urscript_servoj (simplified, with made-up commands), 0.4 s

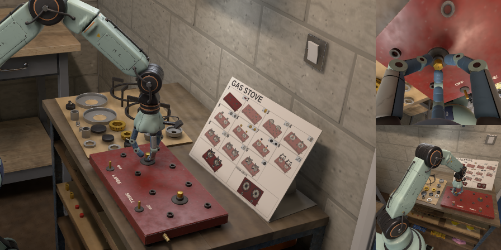R joints 27 33 90 5 49 125, 474 -250 79, 0 -1 -100, -90 -43 0, 25, tips 0 -20 147, 17 10 146, -18 10 146. Torso joints 273. Base. Camera -149 -1677 988, 42 79 -46, 90 -44 7
servoj([0.4719, 0.5830, 1.5773, 0.0787, 0.8547, 2.1763])
rq_move(211)
set_thumb([0.000, -0.020, 0.147])
set_index([0.017, 0.010, 0.146])
set_middle([-0.018, 0.010, 0.146])
set_torso([0.273])
set_base([0.000, 0.000, 0.0000])

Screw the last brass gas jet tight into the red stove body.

servoj([0.4732, 0.5820, 1.5794, 0.0832, 0.8517, 1.4010])
rq_move(210)
set_thumb([0.000, -0.021, 0.146])
set_index([0.018, 0.011, 0.146])
set_middle([-0.018, 0.011, 0.146])
